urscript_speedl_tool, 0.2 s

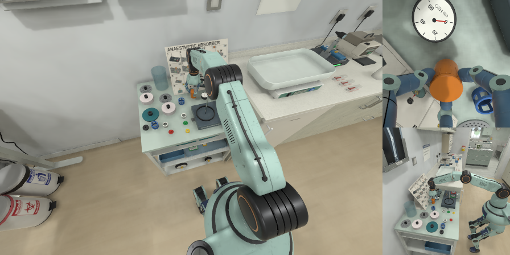R 16 630 668, 0 100 -1, -74 0 -67, 35, tips 0 -25 145, 22 13 145, -22 12 145. Base. Head -20 59. Camera 681, 0 86 52, 100 0 0

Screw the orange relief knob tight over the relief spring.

speedl(in_tool([0.083, -0.023, -0.131, 0.00, 0.00, -0.22]), a=5)
rq_move(219)
set_thumb([0.000, 0.000, 0.000])
set_index([0.000, 0.000, 0.000])
set_middle([0.000, 0.000, 0.000])
set_base([0.000, 0.000, 0.00])
set_head([0.00, 0.00])
